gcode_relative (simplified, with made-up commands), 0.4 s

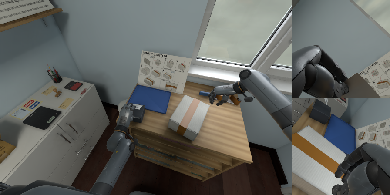R 647 -315 225, -2 -5 -100, 42 90 -5, 13, tips 17 32 123, 25 62 125, 6 61 124, -14 62 121. L 548 159 202, 90 -8 -43, -43 3 -90, 0, tips 17 -40 123, 24 -52 125, 6 -52 125, -13 -47 120. Base. Camera 128 13 781, 66 11 -74, 16 -99 0

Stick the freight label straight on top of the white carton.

T1 G91 G1 X0.0 Y0.0 Z0.0 A0.0 B0.0 C0.0 S13.1
T2 G91 G1 X19.8 Y-68.3 Z6.5 A0.3 B0.1 C-4.9 S0.6
